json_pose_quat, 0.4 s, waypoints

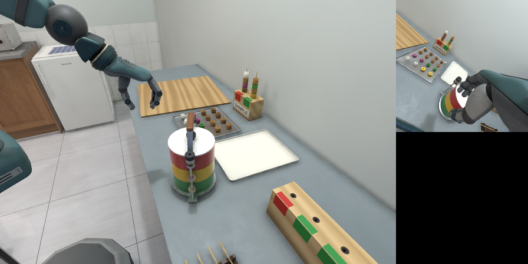R 390 -298 1114, 1 1 -100, 71 -71 1, 40, tips 15 19 124, 24 74 125, 6 74 125. Base. Camera 41 -709 1382, 68 44 -58, 53 -85 -2
{"arm": {"position": [0.390, -0.298, 1.114], "rotation": [0.000, 0.924, 0.382, 0.007], "gripper": 0.040, "thumb": [0.015, 0.019, 0.124], "index": [0.024, 0.074, 0.125], "middle": [0.006, 0.074, 0.125]}, "base": [0.000, 0.000, 0.000]}

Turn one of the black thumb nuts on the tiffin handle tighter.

{"arm": {"position": [0.387, -0.295, 1.114], "rotation": [0.001, 0.921, 0.391, 0.000]}}
